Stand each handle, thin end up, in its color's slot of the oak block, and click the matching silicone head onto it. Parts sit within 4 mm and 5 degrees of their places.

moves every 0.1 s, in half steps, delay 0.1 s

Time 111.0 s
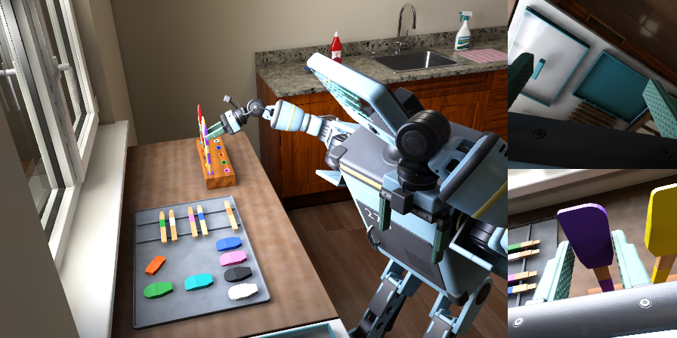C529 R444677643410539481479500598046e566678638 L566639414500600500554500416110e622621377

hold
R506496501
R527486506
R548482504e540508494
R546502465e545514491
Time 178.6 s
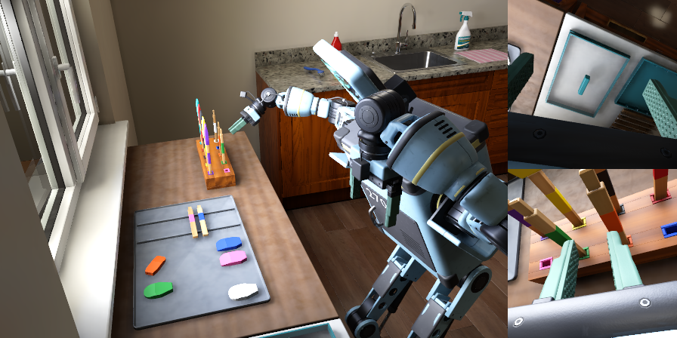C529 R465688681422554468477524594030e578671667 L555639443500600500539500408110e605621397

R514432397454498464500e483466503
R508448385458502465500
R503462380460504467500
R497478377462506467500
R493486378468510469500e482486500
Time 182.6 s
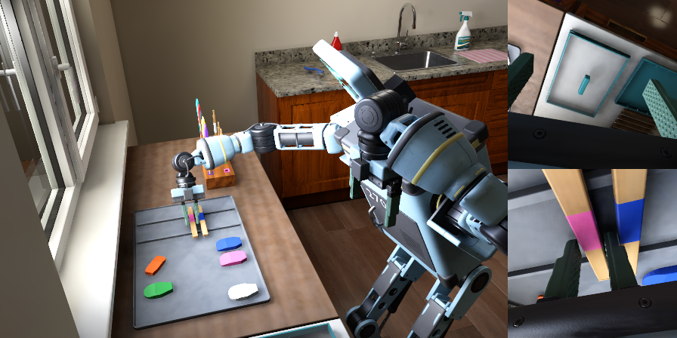C529 R434727568509588453597502523025e501673622 L555639443500600500539500408110e605621398

hold
R500500500500500500475
hold
hold
hold
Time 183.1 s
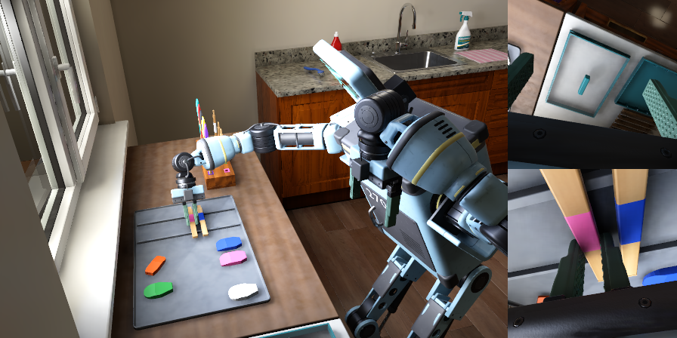C529 R434728567509588453597502523017e501673621 L555639443500600500539500408110e605621398

R500494500
R500470500
R501442504504498503500
R507422524515488515500
R515412546526476530500
R523410566531468539500
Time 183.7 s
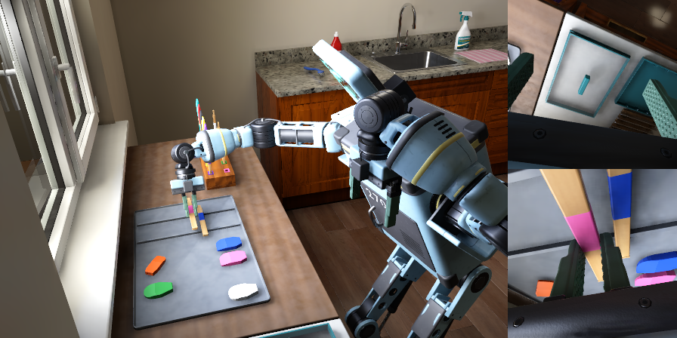C529 R435717570506591458596506527017e502668625 L555639443500600500539500408110e605621398

R529410578532466541500
R533418587529466539500
R536422591527464536500
R539426596525462536500
R541432598525462536500
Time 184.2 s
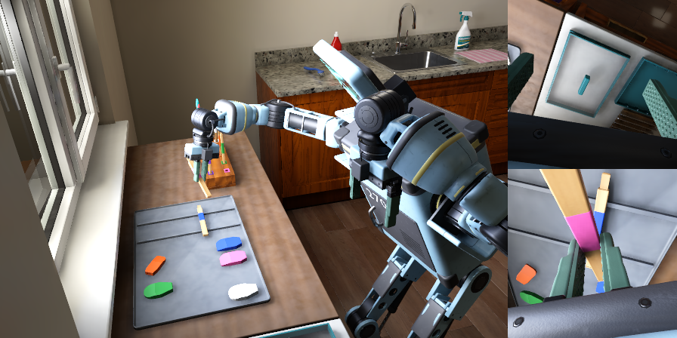C529 R443694591479596482576527559017e516659644 L555639443500600500539500408110e605621397

R542440603525462536500
R542448603525460538500
R541458605525460538500
R540470602526460540500e623512548
R537486596526460542500e629520537
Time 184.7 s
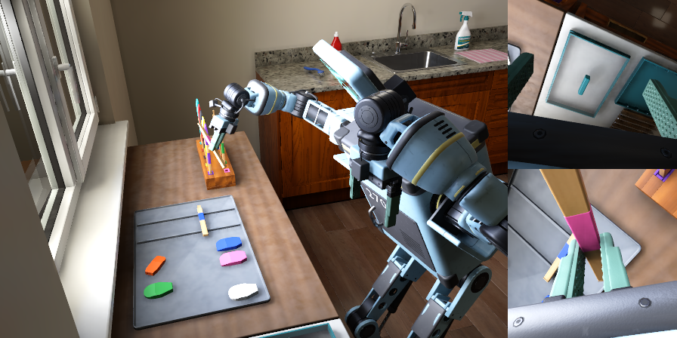C529 R454678619450586492538531587017e543658662 L555639443500600500539500408110e605621397

R531502586526460542500e628524525
R524520579527462545500e628530515
R519534565525464546500
R510552551525466546500
R503564535522470543500
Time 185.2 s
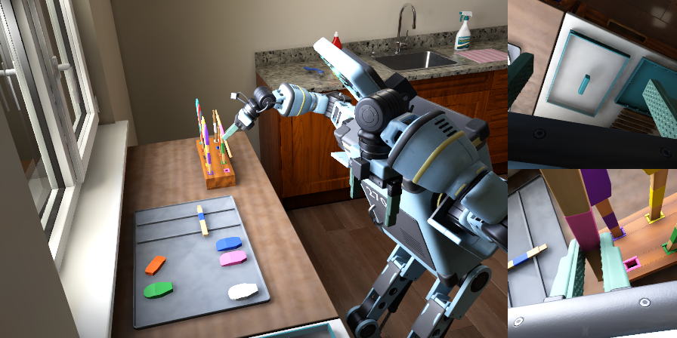C529 R461680642422561487494513599017e577665668 L555639443500600500539500408110e605620397

R490558516513482527500e528530494
R481548504e495520497
R484528497502498502500e485504501
Re494496501
hold
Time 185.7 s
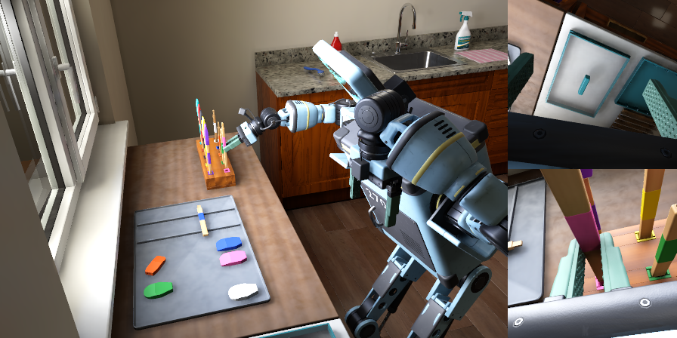C529 R459693646413545481479500598017e584671667 L555639443500600500539500408110e605621398

hold
R500506500
R502512498
R502514498
R502516500
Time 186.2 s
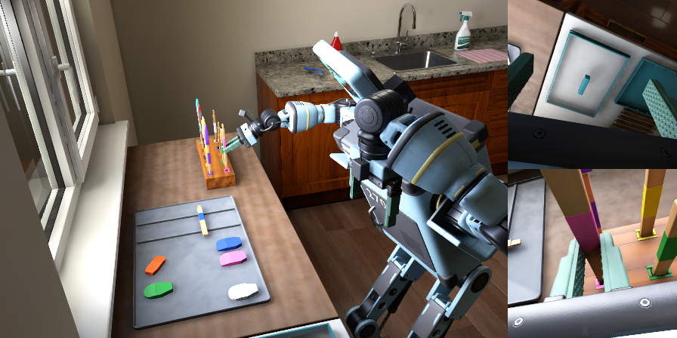C529 R459695646413545481479500598017e584671667 L555639443500600500539500408110e605621398

R500522500
R500522500
R500514500
R500506500
hold
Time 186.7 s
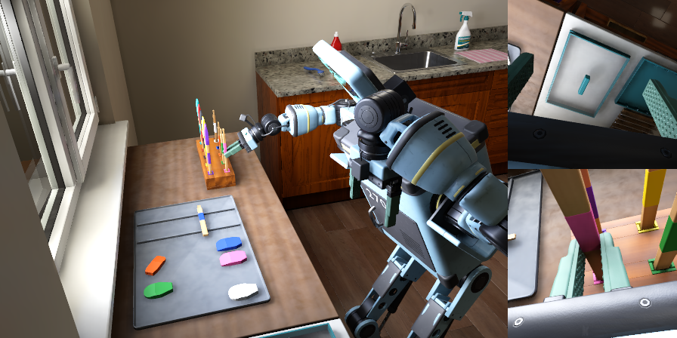C529 R459700646413545481479499598017e584671667 L555639443500600500539500408110e605621398

hold
R500516500
R500530500e498512498
R500532500
R500526500
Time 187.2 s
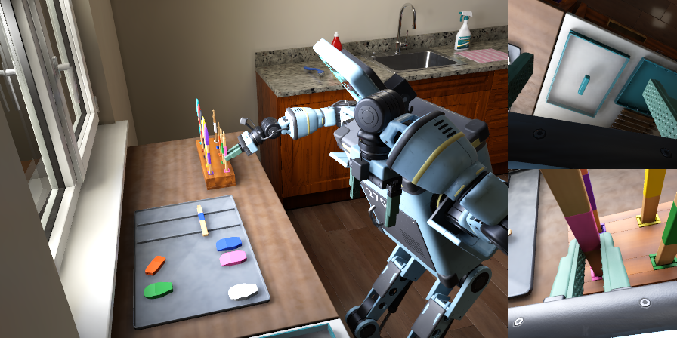C529 R459703646413545481479499598017e584672667 L555639443500600500539500408110e605620397

R502522498
R500512500
R500506500
hold
hold
R500502500500500498510
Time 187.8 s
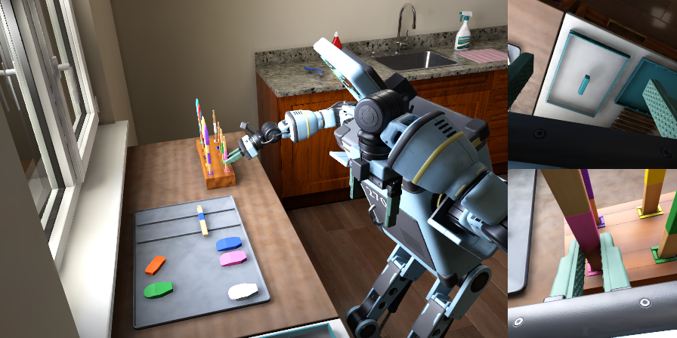C529 R459707646413545482479499598017e584673667 L555639443500600500539500408110e605620397

hold
R500500500
hold
R514492503
R539480508
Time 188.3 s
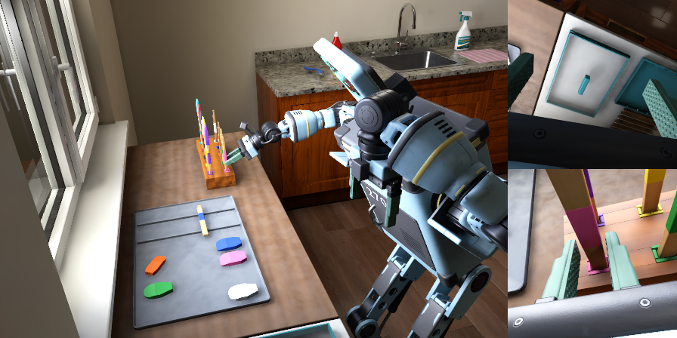C529 R459708646413546482479499598027e583673667 L555639443500600500539500408110e605620397

R553476491496500491500
R547484453489504473500
R531496421481508455500e474478507
R515506401476514448500e434478511
R500506394473518445500e404482510
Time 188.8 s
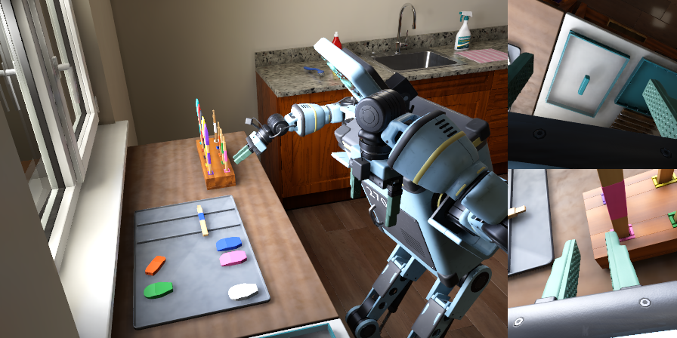C529 R470704638422560480483511598027e588668667 L555639443500600500539500408110e605620397

R492506394468522446500
R484504403468526450500
R477504407467532452500
R469506414469534455500
R463506421471536455500
